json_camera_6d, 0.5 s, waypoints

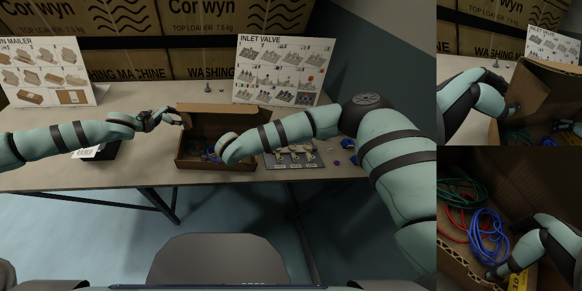R 28 31 627, 0 58 82, 4 -82 58, 80, tips 13 -7 104, 18 85 105, 4 86 106. L -124 -91 576, 87 27 42, 4 80 -59, 12, tips 13 -29 103, 18 -53 105, 4 -55 105. Base. Head 0 49. Camera 1414, 0 -60 -80
{"right": {"position": [0.028, 0.031, 0.627], "rotation": [-0.999, -0.036, 0.026, 0.044, -0.816, 0.577], "gripper": 0.080, "thumb": [0.013, -0.007, 0.104], "index": [0.018, 0.085, 0.105], "middle": [0.004, 0.086, 0.106]}, "left": {"position": [-0.124, -0.091, 0.576], "rotation": [0.500, -0.534, -0.682, 0.045, 0.803, -0.595], "gripper": 0.012, "thumb": [0.013, -0.029, 0.103], "index": [0.018, -0.053, 0.105], "middle": [0.004, -0.055, 0.105]}, "base": [0.000, 0.000, 0.000], "head": [0.000, 0.852]}

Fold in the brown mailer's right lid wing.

{"right": {"position": [0.028, 0.036, 0.635], "rotation": [-0.999, -0.035, 0.027, 0.044, -0.801, 0.597], "gripper": 0.077, "thumb": [0.014, -0.003, 0.104], "index": [0.018, 0.085, 0.105], "middle": [0.004, 0.087, 0.106]}, "left": {"position": [-0.185, -0.101, 0.577], "rotation": [0.499, -0.536, -0.681, 0.044, 0.801, -0.597], "gripper": 0.040, "thumb": [0.013, -0.012, 0.104], "index": [0.018, -0.067, 0.105], "middle": [0.004, -0.067, 0.105]}, "base": [0.000, 0.000, 0.000], "head": [0.000, 0.852]}
